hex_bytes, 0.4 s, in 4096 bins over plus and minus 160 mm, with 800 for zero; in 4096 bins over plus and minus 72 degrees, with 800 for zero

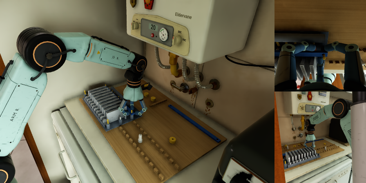R -17 545 686, -5 100 -3, 8 -2 -100, 28, tips 0 -22 133, 18 10 132, -20 12 132. Base. Camera 580, 1 53 85, 100 -1 0

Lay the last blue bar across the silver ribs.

7FE8017D5800800800C3E80080D7F4800800800800800800800800800
